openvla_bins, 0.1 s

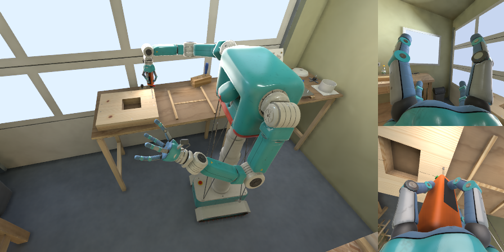R -282 -334 1308, -6 73 68, 97 21 -14, 35, tips 0 -24 122, 24 0 120, 0 24 121, -24 0 122. L -149 50 642, -84 -46 -30, 48 -88 -2, 126, tips 0 73 123, 73 0 123, 0 -73 123, -73 0 123. Base. Camera 910, 3 -71 -70

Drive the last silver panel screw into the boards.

128 130 130 128 128 128 40 128 128 128 128 128 128 128 128 128 128 128 128 128 128 128 128 128 128 255 128 128 128 128 128 128 128 128 128 128 128 128 128 128 128
